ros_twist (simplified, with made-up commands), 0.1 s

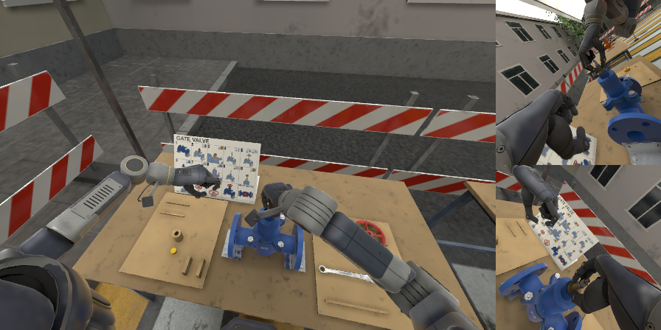R 425 -1 1025, 9 4 -100, 91 40 9, 12, tips 15 35 122, 23 63 124, 6 61 122, -10 42 60, -22 40 55. L 476 202 999, 17 -42 -89, -33 83 -45, 13, tips 18 -27 107, 17 -67 107, 6 -43 74, -10 -40 66, -22 -39 59. Base. Camera 108 15 1515, 70 12 -70, 17 -99 0

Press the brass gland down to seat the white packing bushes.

right_twist: {linear: {x: 0.016, y: 0.008, z: -0.009}, angular: {x: -0.18, y: 0.44, z: -0.01}}
right_gripper: {position: 0.000}
right_thumb: {thumb_x: -0.001, thumb_y: -0.016, thumb_z: 0.007}
right_index: {index_x: 0.001, index_y: 0.014, index_z: 0.002}
right_middle: {middle_x: 0.000, middle_y: 0.012, middle_z: 0.012}
right_ring: {ring_x: 0.000, ring_y: 0.003, ring_z: -0.011}
right_little: {little_x: 0.000, little_y: 0.000, little_z: 0.000}
left_twist: {linear: {x: 0.000, y: 0.000, z: 0.000}, angular: {x: 0.00, y: 0.00, z: 0.00}}
left_gripper: {position: 0.013}
left_thumb: {thumb_x: 0.000, thumb_y: 0.000, thumb_z: 0.000}
left_index: {index_x: 0.000, index_y: 0.000, index_z: 0.000}
left_middle: {middle_x: 0.000, middle_y: 0.000, middle_z: 0.000}
left_ring: {ring_x: 0.000, ring_y: 0.000, ring_z: 0.000}
left_little: {little_x: 0.000, little_y: 0.000, little_z: 0.000}
cmd_vel: {linear: {x: 0.000, y: 0.000}, angular: {z: 0.00}}
